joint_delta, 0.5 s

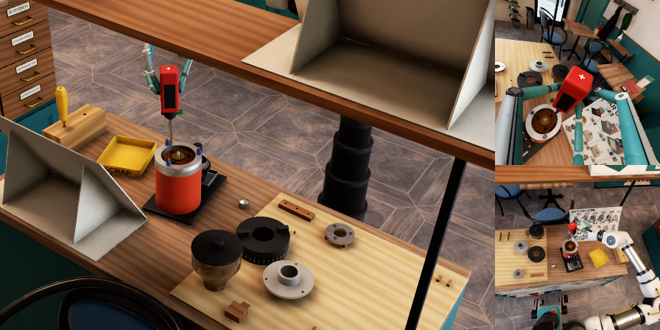R joints 83 87 -78 107 -59 43 -124, 578 -276 1199, 61 59 -53, 68 -73 -3, 30, tips 0 -40 198, 9 8 195, -8 8 195. Torso joints 405. Base. Camera 1653 625 1991, -70 -42 -58, -55 83 6

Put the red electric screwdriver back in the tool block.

R485641503503517491492504t500551484i468475479m532475478 B500500500
